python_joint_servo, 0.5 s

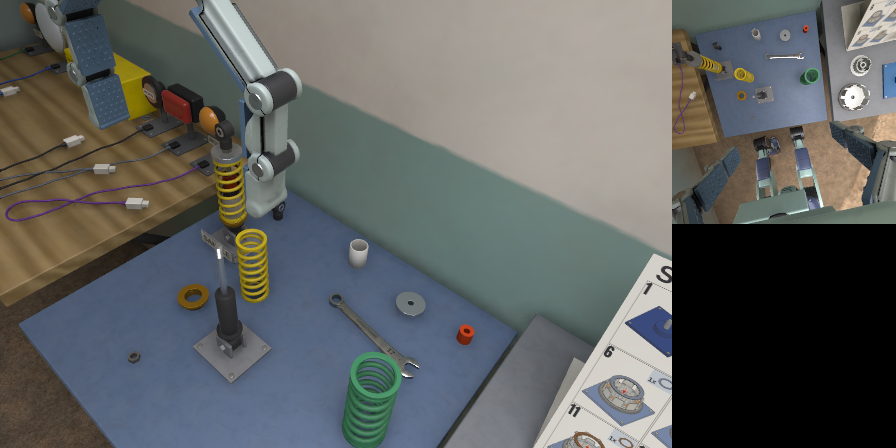R joints 13 4 -3 104 0 72 -16, 417 -108 383, 0 0 -100, 0 -100 0, 138. Torso joints 251. Base. Camera 254 -337 569, 63 40 -66, 58 -81 6
arm.servo_j([0.229, 0.069, -0.044, 1.807, 0.003, 1.265, -0.273])
arm.gripper.move(0.138)
torso.move(0.251)
base.move(0.000, 0.000, 0.000)

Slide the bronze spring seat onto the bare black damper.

arm.servo_j([0.229, 0.072, -0.044, 1.804, 0.003, 1.267, -0.274])
base.move(0.041, -0.004, 0.000)
